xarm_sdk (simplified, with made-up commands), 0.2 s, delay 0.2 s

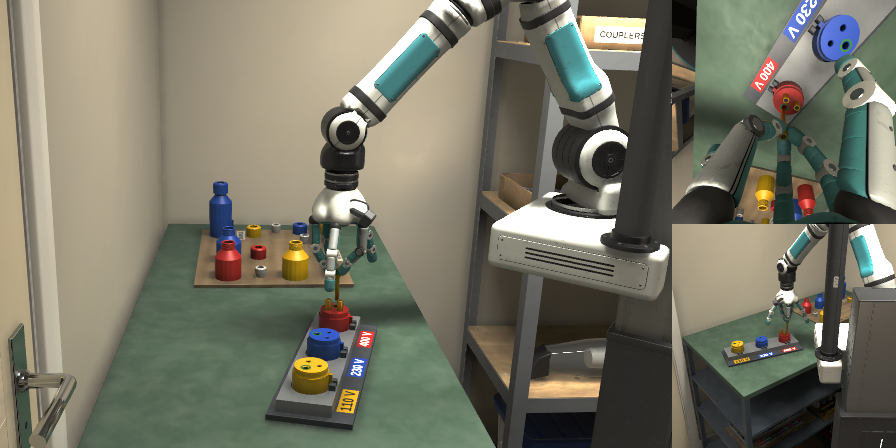R 404 324 142, 0 -1 -100, 99 12 0, 5, tips 0 -9 146, 89 -29 145, 6 8 146, -7 10 146, -89 -29 145. Base. Camera -265 1391 581, 52 -81 -27, -84 -55 4
arm.set_servo_cartesian([403.7, 323.6, 142.0, 179.9, 0.4, 96.8])
arm.set_gripper_position(29)
arm.move_thumb(0.0, -9.5, 145.6)
arm.move_index(88.6, -28.6, 144.7)
arm.move_middle(6.3, 8.2, 146.3)
arm.move_ring(-7.2, 10.0, 146.2)
arm.move_little(-89.2, -29.1, 145.3)
base.move(0.0, 0.0, 0.0)

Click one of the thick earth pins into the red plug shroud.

arm.set_servo_cartesian([403.4, 324.2, 139.5, 180.1, 0.0, 96.8])
arm.set_gripper_position(161)
arm.move_thumb(0.0, 24.6, 114.6)
arm.move_index(88.7, -28.6, 144.6)
arm.move_middle(-14.4, -18.0, 118.3)
arm.move_ring(12.8, -18.0, 117.2)
arm.move_little(-88.9, -28.9, 145.5)
base.move(0.0, 0.1, 0.0)
